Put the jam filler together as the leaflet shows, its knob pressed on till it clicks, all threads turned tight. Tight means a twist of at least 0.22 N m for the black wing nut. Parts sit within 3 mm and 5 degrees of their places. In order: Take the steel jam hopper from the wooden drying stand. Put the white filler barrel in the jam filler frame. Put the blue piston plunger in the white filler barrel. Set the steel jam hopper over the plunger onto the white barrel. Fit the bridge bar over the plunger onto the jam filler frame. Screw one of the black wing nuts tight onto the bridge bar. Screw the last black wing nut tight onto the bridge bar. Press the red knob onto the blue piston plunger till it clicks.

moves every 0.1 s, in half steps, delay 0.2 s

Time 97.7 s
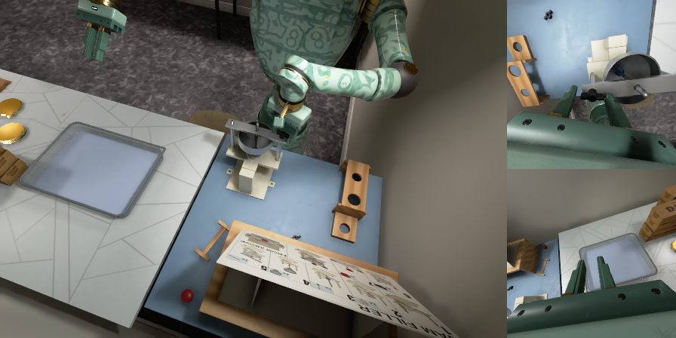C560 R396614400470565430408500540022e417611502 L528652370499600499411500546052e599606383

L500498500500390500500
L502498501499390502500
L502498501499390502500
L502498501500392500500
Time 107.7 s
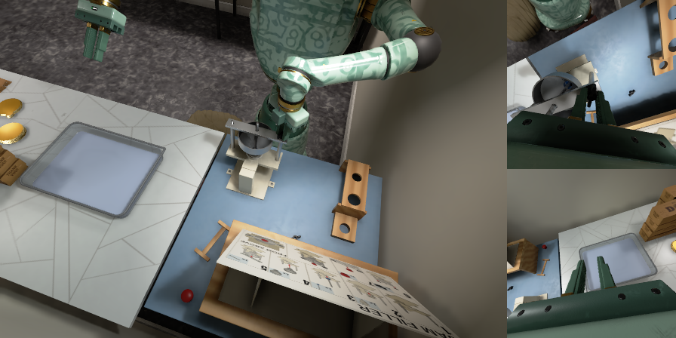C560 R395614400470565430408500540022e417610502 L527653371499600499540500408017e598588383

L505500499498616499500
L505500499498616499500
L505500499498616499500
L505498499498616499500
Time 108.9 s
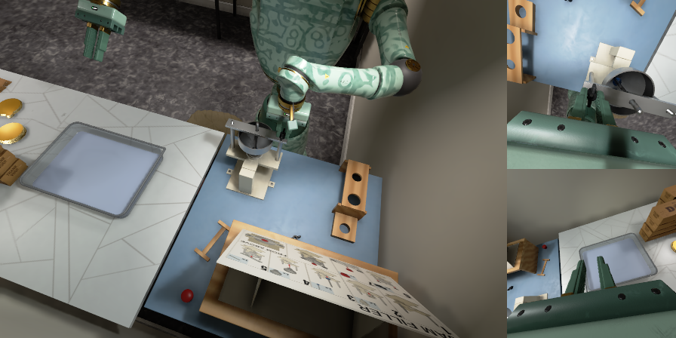C560 R396614400470565430408500540022e417610502 L527653371499600500407499537017e599606383

L501498498498598499500
L501498498498590499500
L503498499500582500500
L503498499500572500500
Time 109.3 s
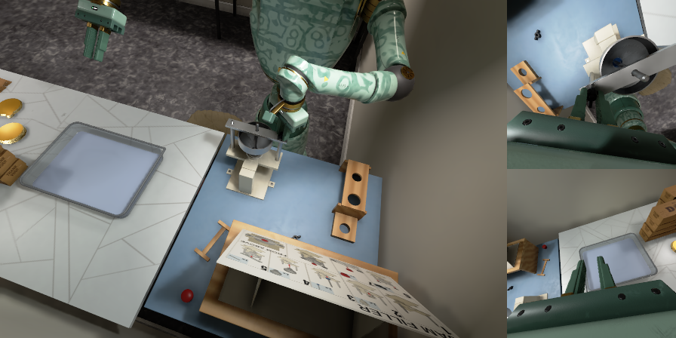C560 R396614400470565430408500540022e417610502 L527653370500600499461501592017e597612384

L503498499500562500500
L500498500500550500500
L502498501500538500500
L502498501498524499500
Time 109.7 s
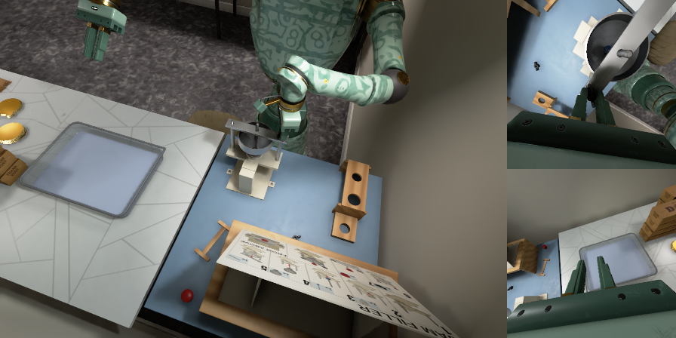C560 R396614400470565430408500540022e417610502 L527653371499600499500501600016e597615384

hold
hold
L502498501500506500540
hold
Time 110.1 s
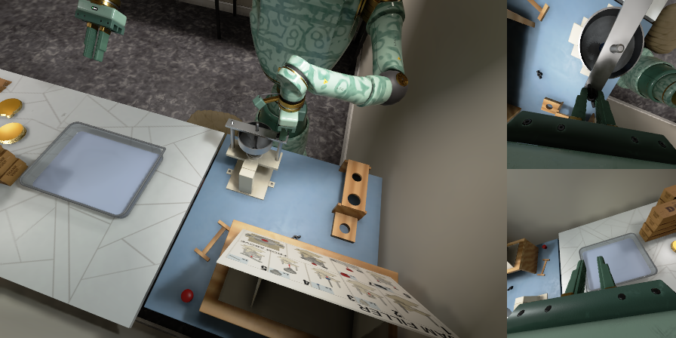C560 R396614400470565430408500540022e417610502 L527653370499600499512501599016e596616385

hold
L500500500
L500498500
L500488500
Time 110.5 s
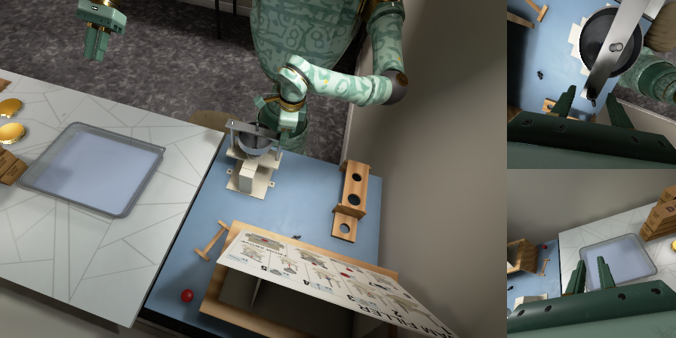C560 R396614400470565430408500540022e417610502 L527653370499600499514501599056e596616385

L502478501
L502466501
L502458501499498502500
L500460496502490508500e508484495
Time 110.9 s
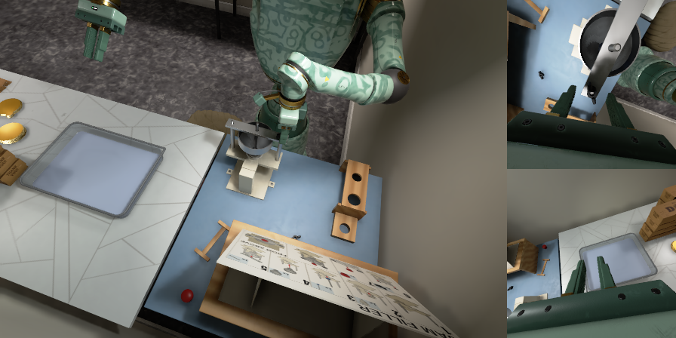C560 R396614400470565430408500540022e417610502 L527649370499600499514501599056e596613384

L503468488502480515500e517502499
L509488470501472522500
L513502452496468526500
L520518432493462531500
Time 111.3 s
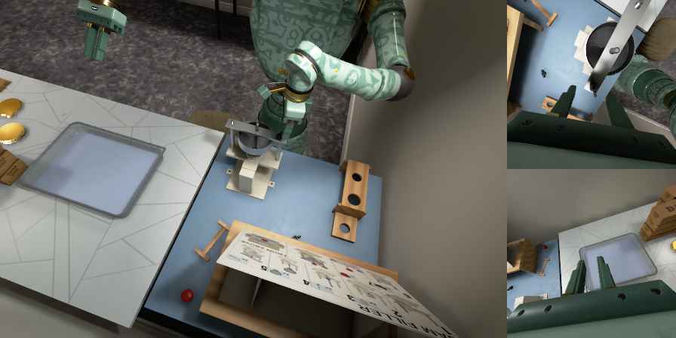C560 R396614400470565430408500540022e417611502 L528642368492600499505501600056e598612384

L524526417492456537500
L525542412492452540500
L524556417490448540500
L519564430484448539500
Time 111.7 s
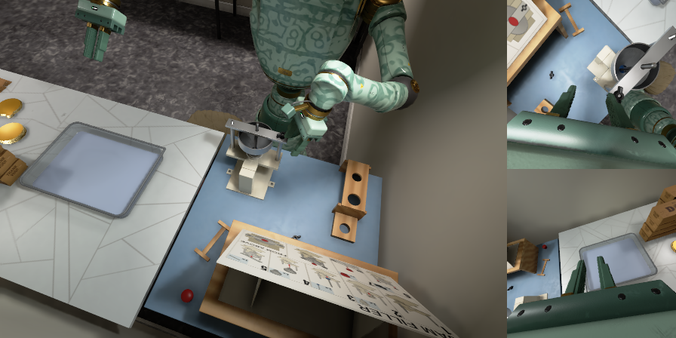C560 R396614400470565430408500540022e417611502 L532648351467594488471502596056e610625388

L515566444478450536500
L511568458473452533500
L509568466473452530500
L505562475477460526500
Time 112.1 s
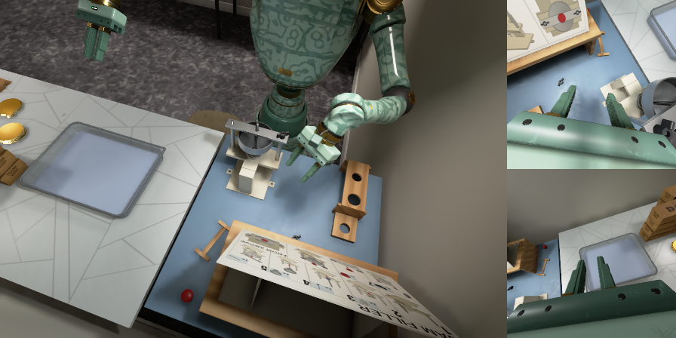C560 R396614400470565430408500540022e417611502 L536662338454580462438502579056e619641397

L503552483482468522500
L502538489486478515500
L500526496489484510500
hold
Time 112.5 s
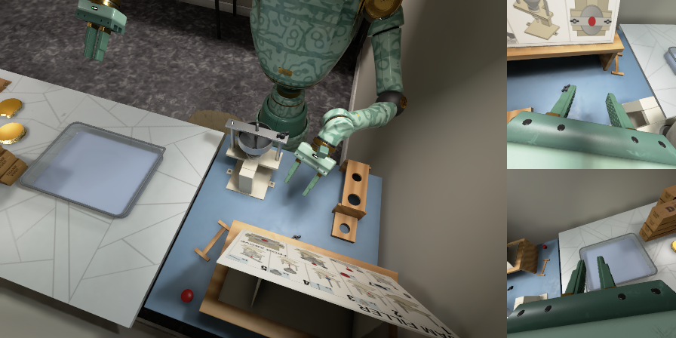C560 R396614400470565430408500540022e417611502 L538672334454568443422500563056e621650405

L499504502
hold
hold
hold
hold
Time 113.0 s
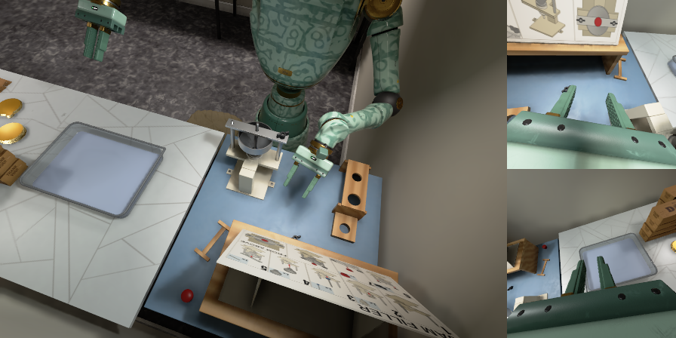C560 R396614400470565430408500540022e417610502 L538674334455564438419500559056e621653408

R500504500 L500496500e497508501
R500514500e498514499 Le497516498
R500526500e496524500 Le500522493
R500532500e496530500 Le501526487
R500534500e494534499 Le500530484
R500534500e493534500 Le500530484
